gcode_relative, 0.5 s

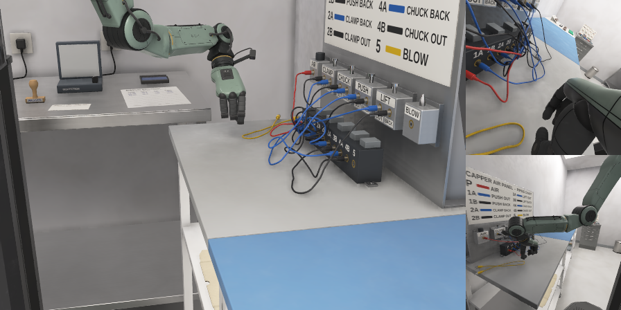R 512 213 49, 8 -1 -100, -4 -100 0, 7, tips 22 38 129, 24 75 131, 8 52 90, -14 48 80. Base. Camera 219 -1326 477, 17 93 -32, 98 -18 -1

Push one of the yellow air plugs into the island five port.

G91 G1 X28.3 Y-2.5 Z-33.0 A0.2 B-0.3 C-0.1 S7.0
